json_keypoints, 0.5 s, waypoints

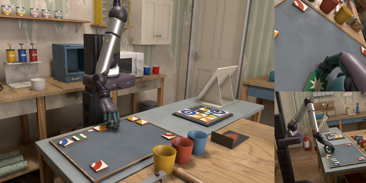R 421 -240 883, 1 0 -100, 99 -17 1, 45, tips 15 16 125, 24 76 125, 6 76 125, -10 40 67, -22 39 59. Base. Camera 1239 -850 1311, -71 66 -24, 68 73 3
{"arm": {"points": [420.2, -239.9, 1003.0, 388.7, -234.3, 882.8, 453.0, -245.4, 883.1], "thumb": [15.0, 16.1, 124.7], "index": [23.5, 76.5, 125.3], "middle": [6.2, 76.2, 125.4], "ring": [-10.0, 39.9, 66.5], "little": [-21.5, 38.6, 59.3]}, "base": [0.0, 0.0, 0.000]}

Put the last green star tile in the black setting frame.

{"arm": {"points": [419.9, -239.3, 1003.0, 396.8, -235.1, 882.9, 444.3, -243.3, 883.2], "thumb": [15.9, 28.2, 122.7], "index": [23.6, 70.8, 124.5], "middle": [6.2, 71.3, 123.6], "ring": [-10.0, 39.9, 62.4], "little": [-20.3, 39.8, 55.8]}}
